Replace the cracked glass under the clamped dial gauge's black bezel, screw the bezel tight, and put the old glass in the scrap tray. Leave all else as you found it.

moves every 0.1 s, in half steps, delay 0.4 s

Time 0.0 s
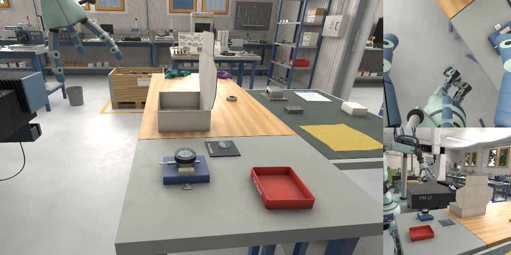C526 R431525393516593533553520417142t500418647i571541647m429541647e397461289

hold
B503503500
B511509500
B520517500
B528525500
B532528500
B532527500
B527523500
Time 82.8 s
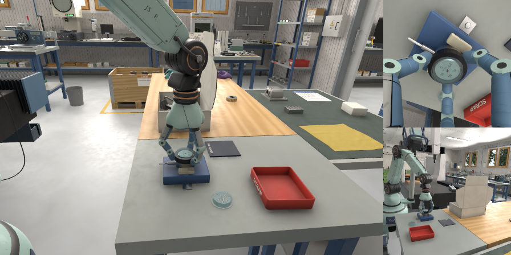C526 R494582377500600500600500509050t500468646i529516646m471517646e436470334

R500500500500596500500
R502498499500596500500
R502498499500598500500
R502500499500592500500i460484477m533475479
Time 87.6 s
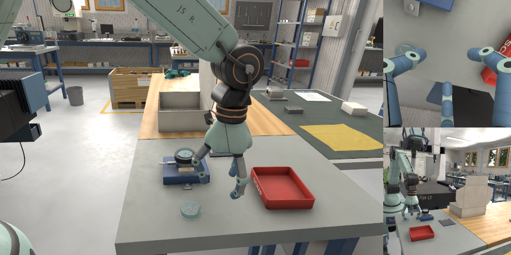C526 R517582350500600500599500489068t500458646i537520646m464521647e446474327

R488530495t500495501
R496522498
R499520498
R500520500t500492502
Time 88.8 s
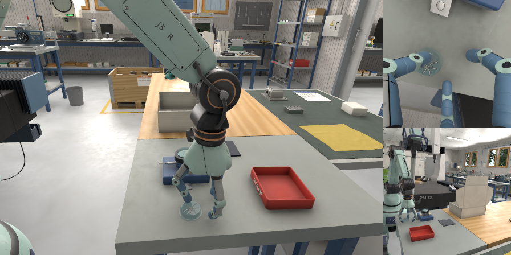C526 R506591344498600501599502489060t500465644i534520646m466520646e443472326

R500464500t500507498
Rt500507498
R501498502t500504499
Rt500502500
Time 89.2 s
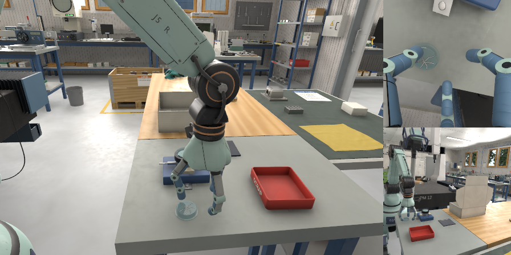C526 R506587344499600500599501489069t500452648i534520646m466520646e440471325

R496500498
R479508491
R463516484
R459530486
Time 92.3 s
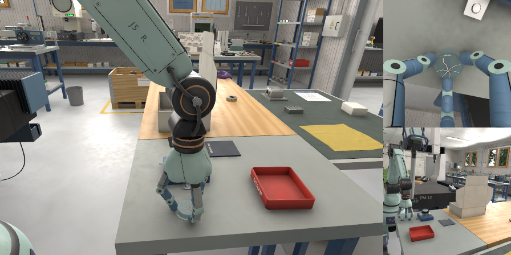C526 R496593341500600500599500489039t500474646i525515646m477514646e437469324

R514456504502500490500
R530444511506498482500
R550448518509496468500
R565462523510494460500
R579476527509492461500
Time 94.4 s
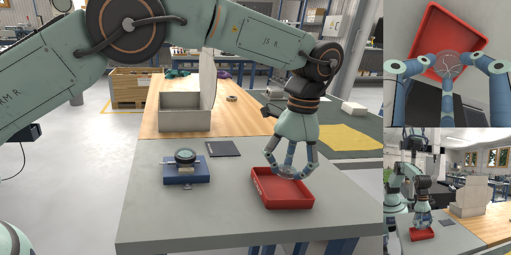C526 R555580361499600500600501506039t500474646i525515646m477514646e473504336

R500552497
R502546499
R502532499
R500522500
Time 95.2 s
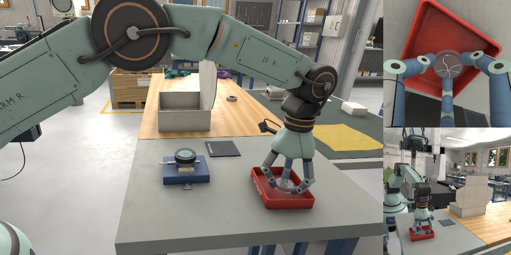C526 R555591360499600500600501506039t500474646i525515646m477514646e475506336

Rt500511496i485492494m513492495
Rt500505499i493496498m506496498
Rt500499500i501500500m499500500
Rt500498500i502501500m498501500
Rt500496500i504502500m497502500
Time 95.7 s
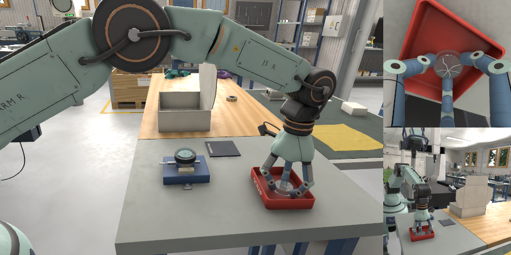C526 R555592360500600500600500506039t500474646i525515646m477514646e475506336

Rt500492500i506503500m494503500
Rm495503500
Ri502501500
Rt500499500
hold
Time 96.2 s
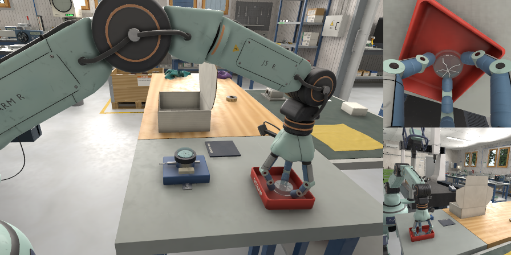C526 R555592360500600500600500506044t500471647i527516646m474515646e475506336

hold
R500476500
R500448500500500497500
R497420500502500487500
R493404498507500478500
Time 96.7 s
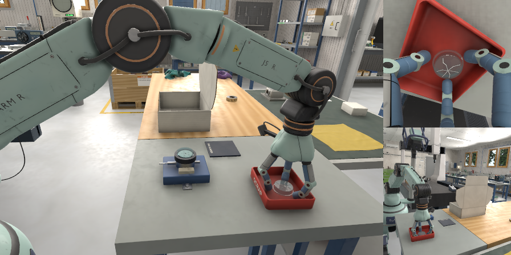C526 R555592360500600500600500506056t500464647i531518646m469518646e475506336

R485400495511500464500
R474410491513500454500
R454418487515500453500
R439426481513500457500
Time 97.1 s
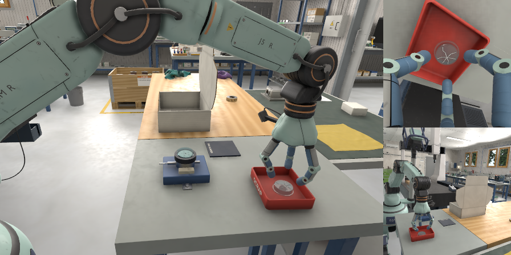C526 R555580360506600502600494506056t500464647i531518646m469518646e472501335

R432440479509500471500
R436460481505500485500
R464480489
R489494496
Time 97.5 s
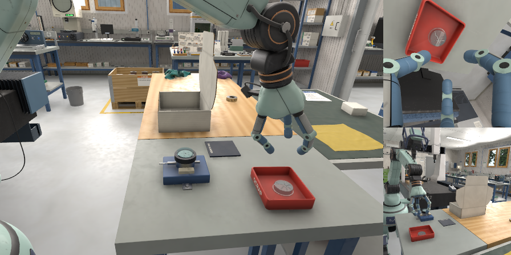C526 R549560358538592511592461504056t500464647i531518646m469518646e450477328

R500502500
hold
hold
hold
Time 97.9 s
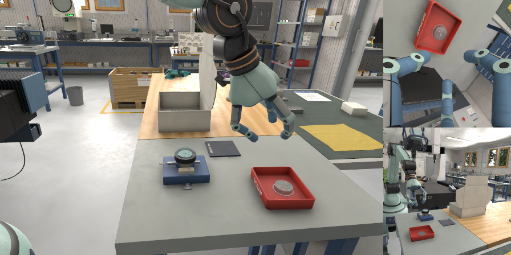C526 R539552355548586514587451502056t500464647i531518646m469518646e431466323

hold
hold
hold
hold
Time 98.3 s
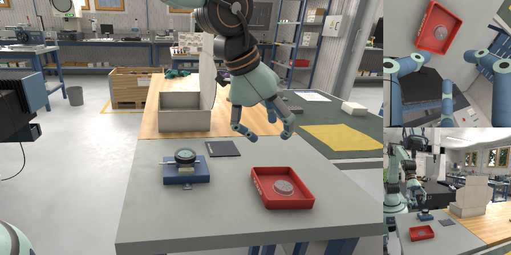C526 R539552355548587514587452503056t500464647i531518646m469518646e431466323

hold
hold
hold
hold
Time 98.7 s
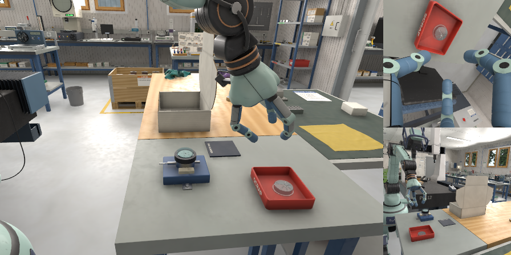C526 R539552355548587514587452503056t500464647i531518646m469518646e431466323

hold
hold
hold
hold
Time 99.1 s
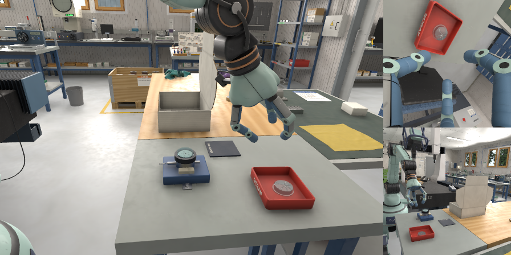C526 R539552355548587514587452503056t500464647i531518646m469518646e431466323

done
